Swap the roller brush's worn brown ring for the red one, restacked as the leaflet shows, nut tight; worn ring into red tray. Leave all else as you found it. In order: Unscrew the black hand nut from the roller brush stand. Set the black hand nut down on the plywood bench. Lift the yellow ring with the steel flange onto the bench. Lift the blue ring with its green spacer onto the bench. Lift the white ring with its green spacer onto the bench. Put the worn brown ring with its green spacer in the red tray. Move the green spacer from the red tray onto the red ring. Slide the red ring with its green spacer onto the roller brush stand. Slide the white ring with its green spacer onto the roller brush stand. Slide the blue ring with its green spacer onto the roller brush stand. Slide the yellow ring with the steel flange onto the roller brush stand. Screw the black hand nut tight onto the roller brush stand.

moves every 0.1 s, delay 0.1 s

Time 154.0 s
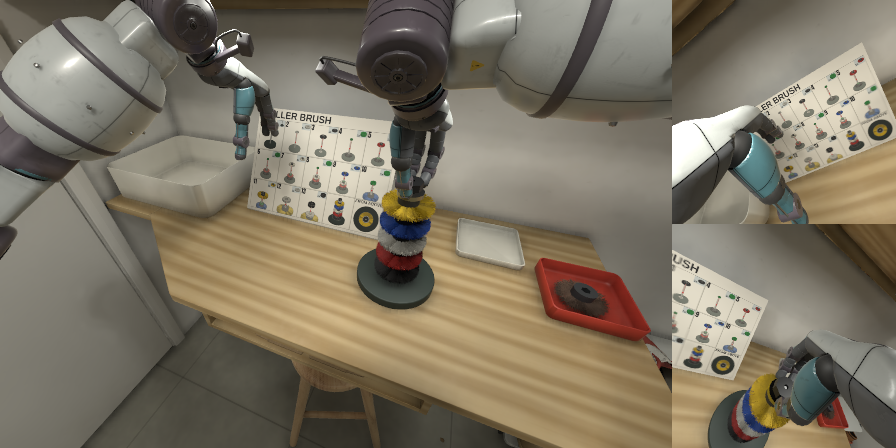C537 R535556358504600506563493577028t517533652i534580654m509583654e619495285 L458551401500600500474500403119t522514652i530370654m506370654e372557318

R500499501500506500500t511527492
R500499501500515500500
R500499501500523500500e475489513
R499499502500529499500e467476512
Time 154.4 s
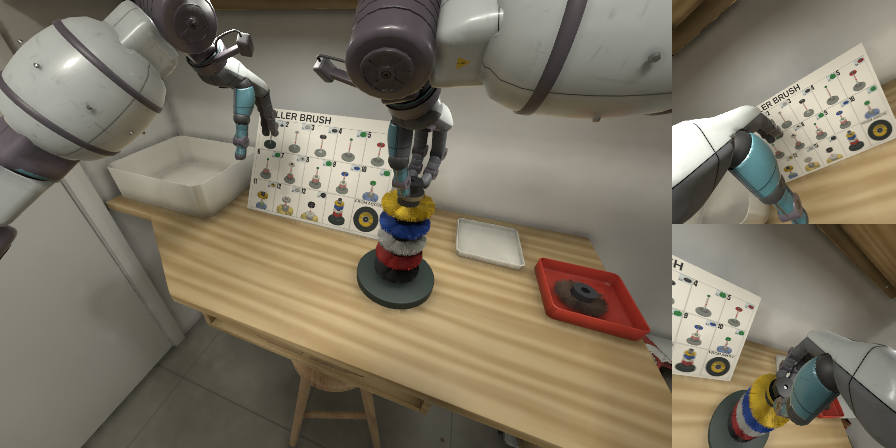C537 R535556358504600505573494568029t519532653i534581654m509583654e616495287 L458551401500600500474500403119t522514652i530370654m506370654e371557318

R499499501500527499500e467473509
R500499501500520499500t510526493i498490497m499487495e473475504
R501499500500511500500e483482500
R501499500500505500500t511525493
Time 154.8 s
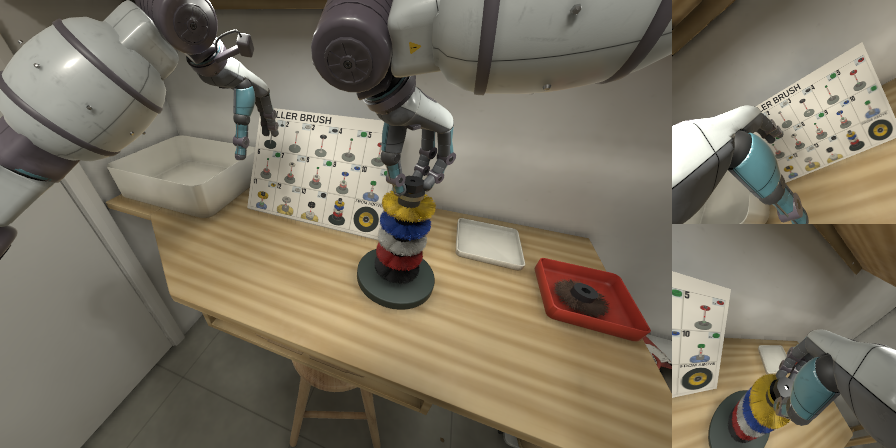C537 R535556358506600503590493542029t519533653i534580654m508583655e605486290 L458551401500600500474500403119t522514652i530370654m506370654e372557318

Rm500487495
hold
hold
R500499501500516499500e485497507
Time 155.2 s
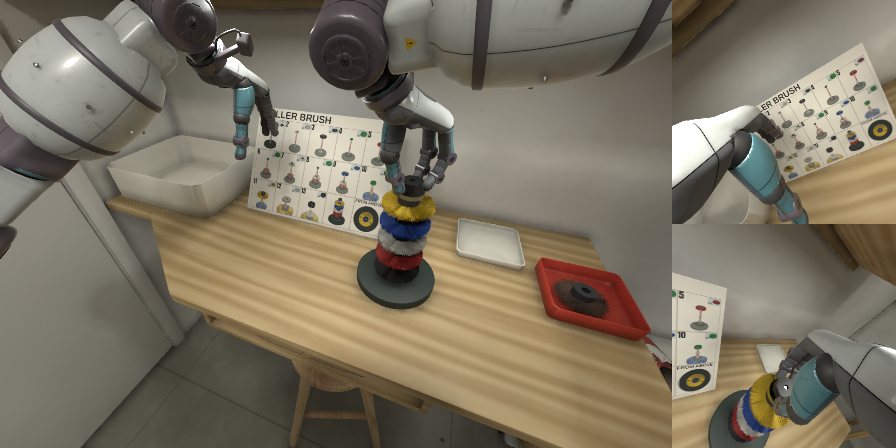C537 R535556358506600503591494540028t520533653i534580654m508583654e603483290 L458551401500600500474500403119t522514652i530370654m506370654e372557318

R500499501500529499500e469486509
R500499502500527499500e471485507
R500499501501518499500
R501499500501509500500
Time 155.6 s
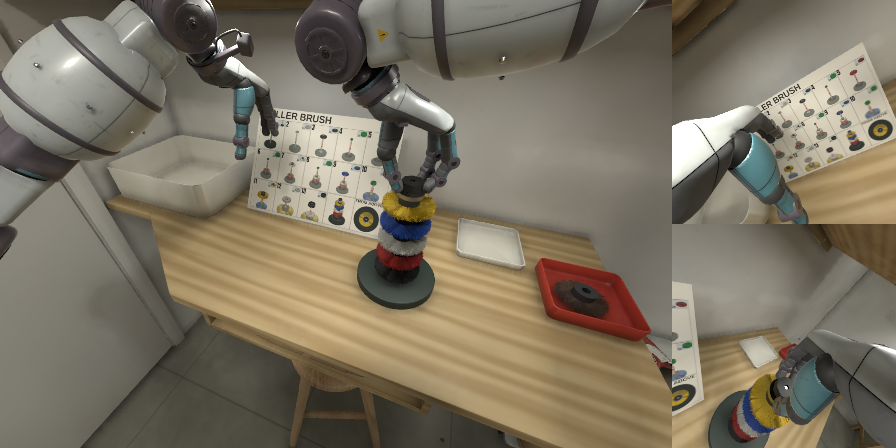C537 R535556358507600500599493511028t520533653i534580654m508583655e596480292 L458551401500600500474500403119t522514652i530370654m506370654e372557318

R501499500500504500500
hold
hold
Rt505513497i499495498m500493497
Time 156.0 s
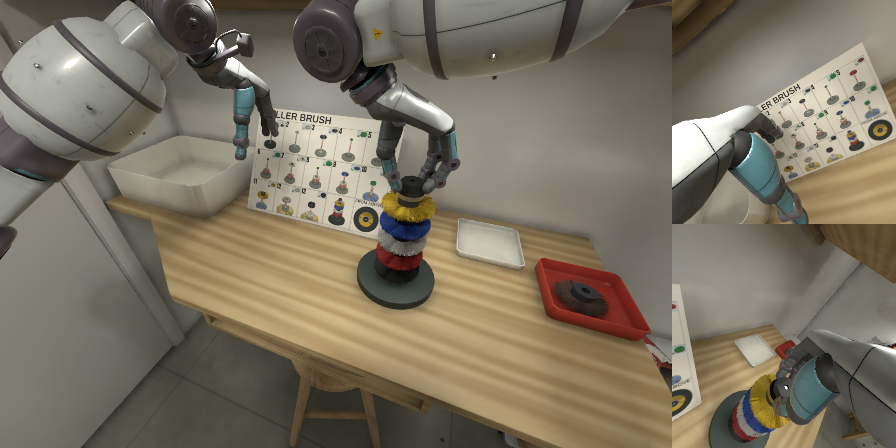C537 R535556359507600500600493507028t520533653i534580654m508583655e594480293 L458551401500600500474500403119t522514652i530370654m506370654e372557318

R500498500t499500500i500499500m500499500
Rt500499500i500501500m500501500
R500498500
Rt501500500i500501500m500501500
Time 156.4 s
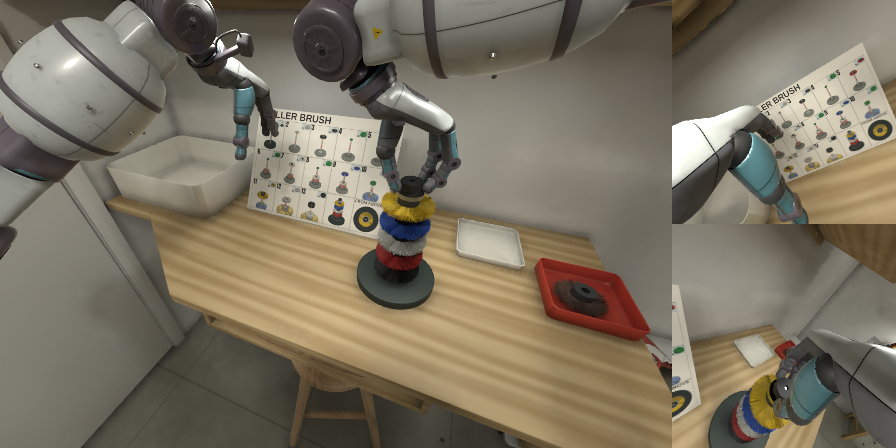C537 R535556359507600500600493506032t519530653i534581654m508584655e594480293 L458551401500600500474500403119t522514652i530370654m506370654e371557318

R500498500t501500500i500501500
R500491500t501496500i500505500m500505500
R501483499t501492500i499511500m500509499
R504481492500496500500t501490500i499512500m501511499
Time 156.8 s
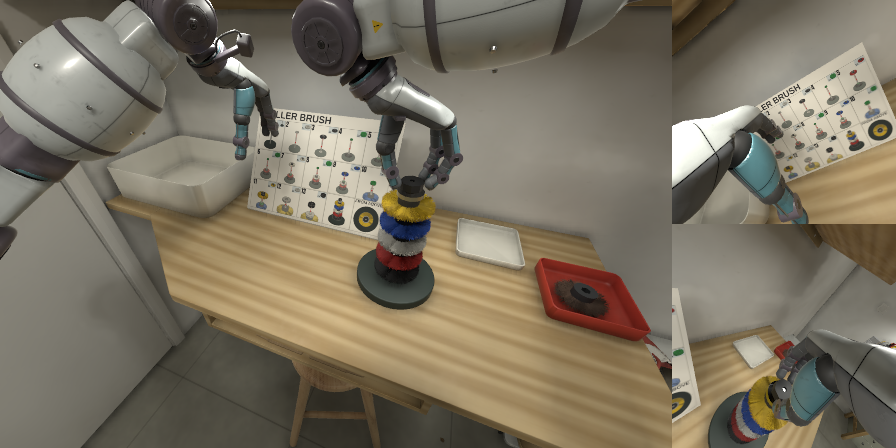C537 R535553359507600501600493506038t520528653i534585654m508588655e593479293 L458551401500600500474500403119t522514652i530370654m506370654e372557318

R508485482500491500500t501490500i499512500m501510500
R513491471500481500500t501490500i500510500m501510500
R516495465500472500500t501490500i500511500m500510500e544491465
R517498464499466500500t500489500i500511500m500511500e550495460
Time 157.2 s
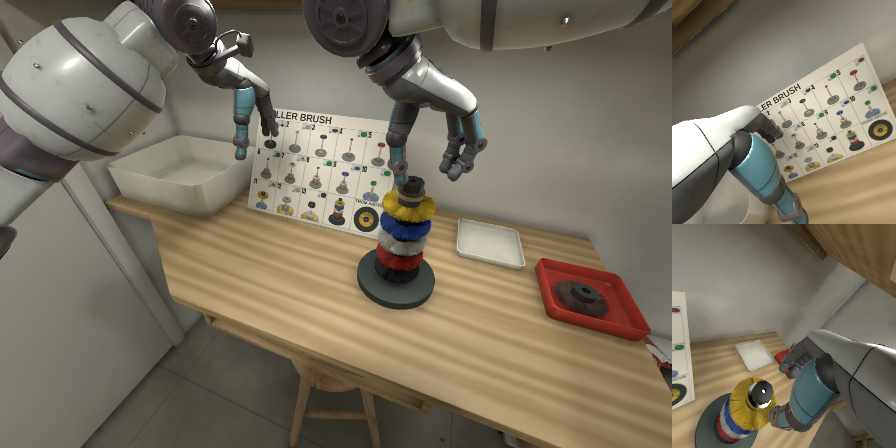C537 R539548350507600502596493525065t521516653i534600655m509601654e601475286 L458551401500600500474500403119t522514652i530370654m506370654e372557318

R516498465499465500500t500489500i500511500m500511500
R516500465499469500500t500489500i500511500m500511500
R516501466499475500500t500489500i500511500m500511500e549518464
R512501474499484501500t500489500i500510500m500511500e536522477
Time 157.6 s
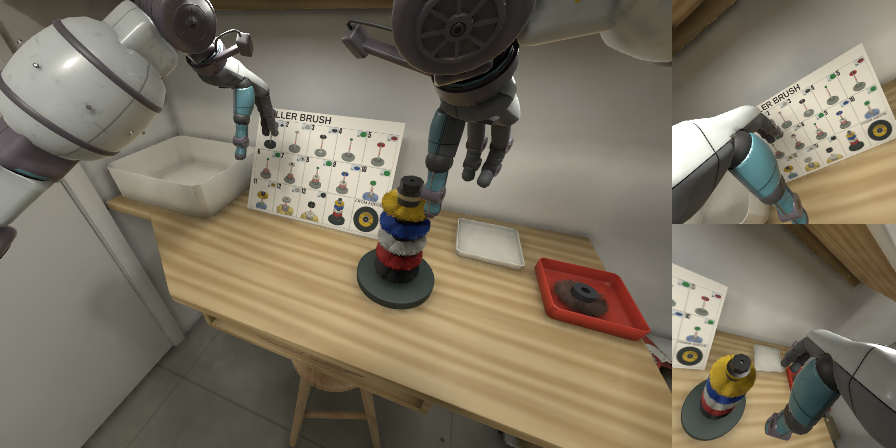C537 R545547335506600505574492567092t521502653i534615655m509615654e622475269 L458551401500600500474500403119t522514652i530370654m506370654e371557318

R507500485499493501500t500489500i500510500m500511500e522518489
R502500494t500490499i500505501m500510500e509509497
R500501499500500500500i500504500
R500500501500500500500i500503499
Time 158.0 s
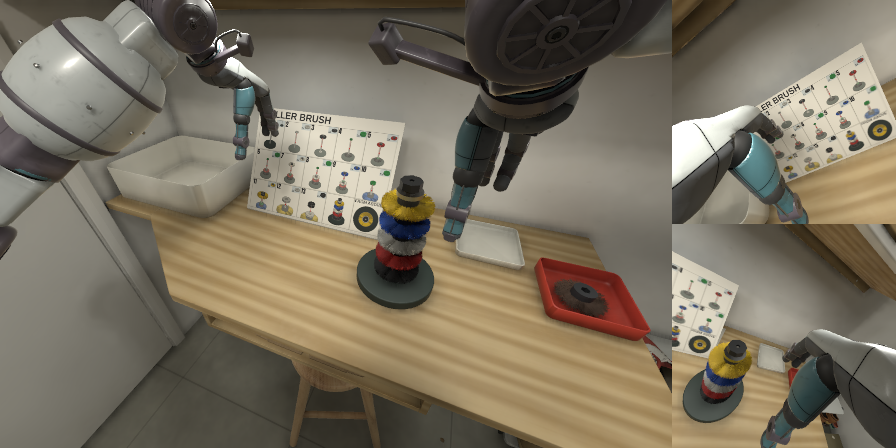C537 R548547329505600505566493575119t521488652i534626655m509629655e633482262 L458551401500600500474500403119t522514652i530370654m506370654e371557318

R500500500
hold
hold
hold
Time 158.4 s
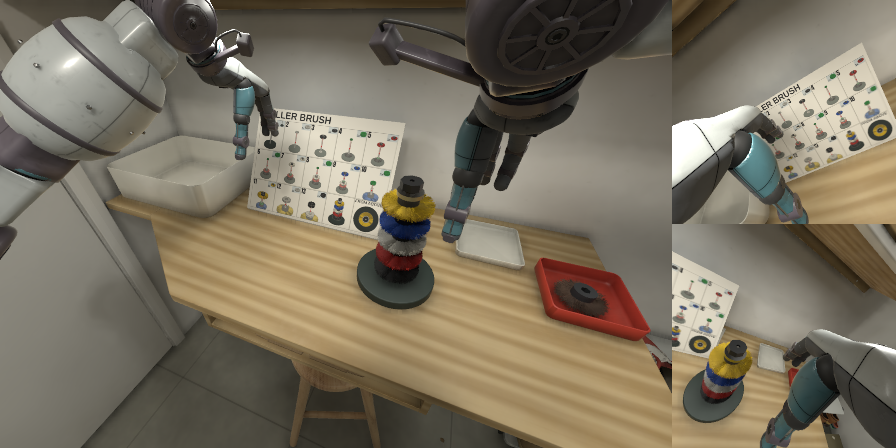C537 R548547329505600505566493575119t521487652i534629654m509630655e633483263 L458551401500600500474500403119t522514652i530370654m506370654e371557318

hold
hold
hold
hold
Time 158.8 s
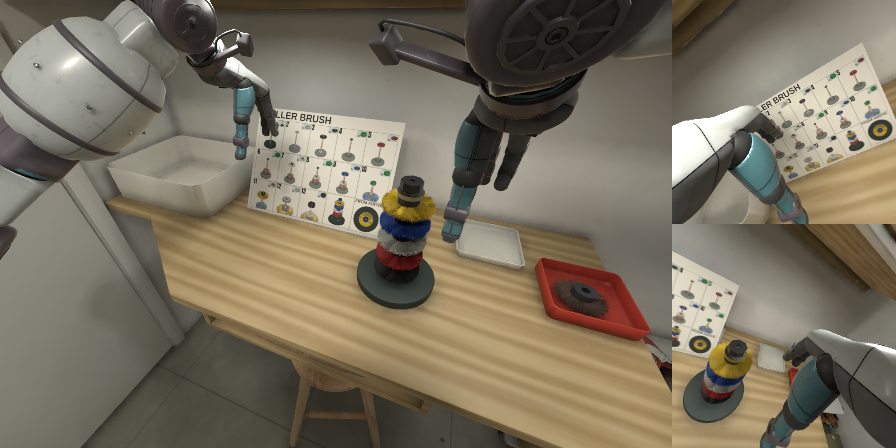C537 R548547329505600505566493575119t521487652i534629654m509630655e633483263 L458551401500600500474500403119t522514652i530370654m506370654e372557318

hold
hold
hold
hold
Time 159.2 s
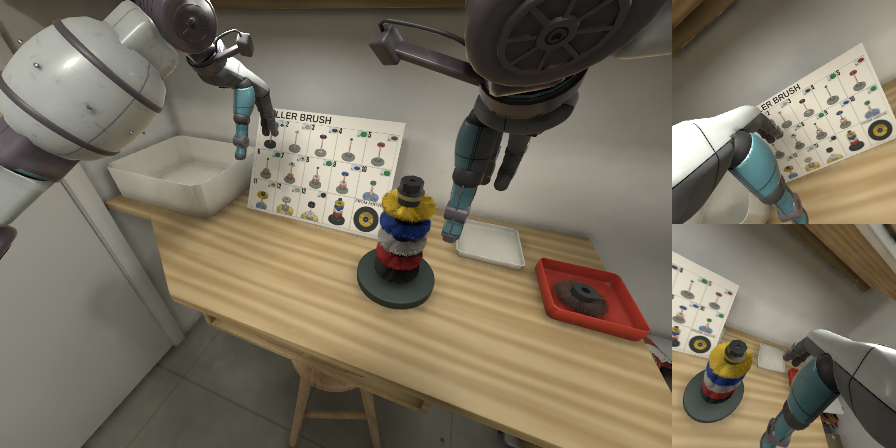C537 R548547329505600505566493575119t521487652i534629654m509630655e633483263 L458551401500600500474500403119t522514652i530370654m506370654e372557318

done
